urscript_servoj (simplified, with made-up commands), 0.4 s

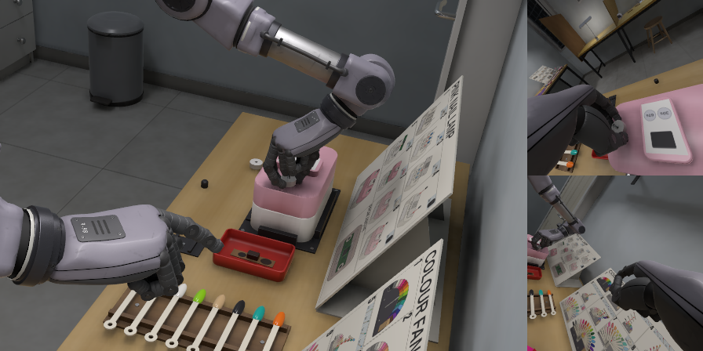R joints -34 23 127 66 -38 -53, 330 -200 293, 35 33 -88, 64 60 48, 0, tips 32 78 95, 26 110 122, 5 41 64, -11 37 59, -27 36 54. L joints 14 9 60 23 -108 -157, 328 326 115, 0 -1 -100, 89 45 0, 17, tips 20 -31 124, 22 -65 126, 5 -61 125, -12 -42 56, -27 -39 52. Torso joints 700. Base. Camera 539 -686 759, -21 82 -53, 95 30 10
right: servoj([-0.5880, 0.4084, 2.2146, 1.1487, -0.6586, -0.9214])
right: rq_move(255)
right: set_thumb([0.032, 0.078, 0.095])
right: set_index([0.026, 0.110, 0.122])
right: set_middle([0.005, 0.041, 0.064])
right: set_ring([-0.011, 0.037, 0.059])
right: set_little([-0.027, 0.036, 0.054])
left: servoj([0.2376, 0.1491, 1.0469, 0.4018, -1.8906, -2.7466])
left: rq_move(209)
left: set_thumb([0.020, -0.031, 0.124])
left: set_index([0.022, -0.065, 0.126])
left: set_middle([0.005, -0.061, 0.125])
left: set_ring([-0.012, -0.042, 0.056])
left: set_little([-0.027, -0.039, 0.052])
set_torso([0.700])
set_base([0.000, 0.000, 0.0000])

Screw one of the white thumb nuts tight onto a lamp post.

right: servoj([-0.5884, 0.4067, 2.2149, 1.1481, -0.6595, -0.9221])
right: set_thumb([0.032, 0.079, 0.095])
right: set_index([0.027, 0.110, 0.122])
right: set_ring([-0.011, 0.037, 0.058])
left: servoj([0.2352, 0.1484, 1.0498, 0.3954, -1.8915, -2.7539])
left: rq_move(198)
left: set_thumb([0.021, -0.029, 0.124])
left: set_index([0.022, -0.068, 0.126])
left: set_middle([0.005, -0.062, 0.125])
left: set_ring([-0.011, -0.041, 0.057])
left: set_little([-0.027, -0.039, 0.053])
